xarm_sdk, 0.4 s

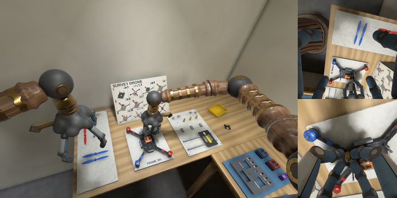R 613 -61 75, 0 1 -100, -50 87 0, 25, tips 0 -22 179, 22 0 179, 0 22 179, -22 0 179. L 495 293 320, 0 0 -100, 54 84 0, 150, tips 0 85 179, 85 0 179, 0 -85 179, -85 0 179. Base. Camera 116 170 852, 68 -28 -68, -33 -94 6
right.set_servo_cartesian([613.4, -60.8, 74.8, 179.8, 0.3, -149.9])
right.set_gripper_position(108)
right.move_thumb(0.0, -22.0, 178.5)
right.move_index(22.5, -0.2, 178.7)
right.move_middle(0.0, 22.5, 178.9)
right.move_ring(-22.0, -0.3, 178.9)
left.set_servo_cartesian([494.9, 293.2, 320.0, 179.9, -0.2, 147.2])
left.set_gripper_position(651)
left.move_thumb(0.0, 84.5, 178.6)
left.move_index(84.7, 0.4, 178.9)
left.move_middle(0.0, -84.6, 178.8)
left.move_ring(-84.7, 0.0, 178.6)
base.move(0.0, 0.0, 0.0)

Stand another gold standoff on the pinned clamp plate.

right.set_servo_cartesian([625.1, -137.1, 108.0, 179.8, 0.3, -149.9])
right.set_gripper_position(111)
right.move_index(22.5, -0.2, 178.8)
right.move_middle(0.0, 22.6, 179.3)
right.move_ring(-22.8, -0.3, 179.0)
left.set_servo_cartesian([494.7, 293.1, 320.1, 179.9, -0.2, 147.2])
left.set_gripper_position(652)
left.move_thumb(0.0, 84.8, 178.6)
left.move_index(85.1, 0.4, 178.9)
left.move_middle(0.0, -85.0, 178.8)
left.move_ring(-85.0, 0.0, 178.5)
base.move(0.1, 0.2, 0.0)
